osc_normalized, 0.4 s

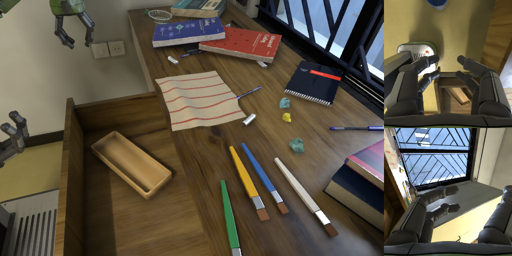R 305 -145 936, 88 0 47, -47 0 88, 76, tips 18 11 132, 18 103 128, -18 104 128, -18 16 128. L 391 296 891, 0 0 -100, 100 -3 0, 33, tips 18 25 146, 18 -25 147, -18 -25 147, -18 25 147. Base. Camera 511 -575 1256, 22 69 -69, 95 -30 0

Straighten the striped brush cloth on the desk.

[0.008, -0.031, -0.014, 0.057, 0.025, -0.068, -0.21, 0.000, -0.212, 0.093, 0.000, -0.209, 0.114, 0.000, -0.217, 0.118, 0.000, -0.241, 0.117, 0.014, -0.062, -0.006, 0.002, 0.001, 0.084, 0.34, 0.000, 0.036, 0.000, 0.000, -0.035, -0.001, 0.000, -0.035, -0.001, 0.000, 0.035, -0.001, 0.000, 0.000, 0.000]
